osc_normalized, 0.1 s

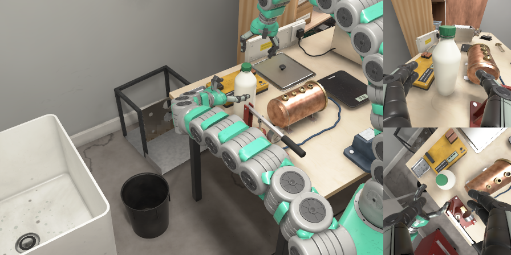R 642 -459 331, 24 -10 -97, -83 -53 -15, 80, tips 0 -49 145, 12 48 146, -12 47 147. L 698 -393 176, -10 -95 -28, -99 11 -1, 112, tips 0 65 145, 12 -64 147, -12 -64 146. Camera 28 722 1176, 46 -58 -68, -81 -59 -4

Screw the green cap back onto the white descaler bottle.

[-0.030, 0.010, 0.025, -0.013, -0.036, -0.003, -0.27, 0.000, 0.000, 0.000, 0.000, 0.000, 0.000, 0.000, 0.000, 0.000, 0.007, 0.082, 0.091, 0.000, 0.000, -0.001, -0.78, 0.000, 0.000, 0.000, 0.000, 0.000, 0.000, 0.000, 0.000, 0.000]
